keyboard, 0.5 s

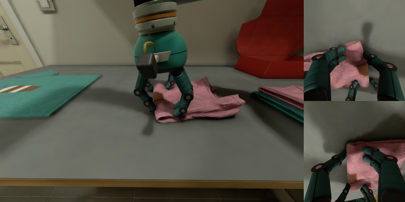R 24 137 327, 16 99 0, 99 -15 4, 41, tips 0 -30 145, 12 28 146, -12 28 147. L 29 135 194, 15 99 6, -95 12 29, 41, tips 0 30 146, 12 -28 147, -12 -28 147. Base. Head 0 31. Camera 161, 0 52 85, 100 0 0

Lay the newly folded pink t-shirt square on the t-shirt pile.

R> f4 index 0 0 1 L> f5 w1
